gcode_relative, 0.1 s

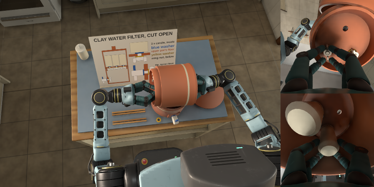R 393 -61 1100, -23 95 21, -60 3 -80, 39, tips 19 -24 130, 19 31 130, -19 23 130, -19 -16 131. L 394 67 1106, -2 -100 -4, 97 -2 -22, 6, tips 19 10 130, 19 -12 131, -19 -11 131, -19 12 131. Base. Camera 116 150 1941, 32 -3 -95, -11 -99 0

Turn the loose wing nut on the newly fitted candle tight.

T1 G91 G1 X0.0 Y0.0 Z0.0 A0.0 B0.0 C0.0 S24.1
T2 G91 G1 X0.1 Y1.8 Z0.3 A0.0 B9.1 C0.0 S6.7
T2 M100 (thumb) 0.0 0.9 0.0
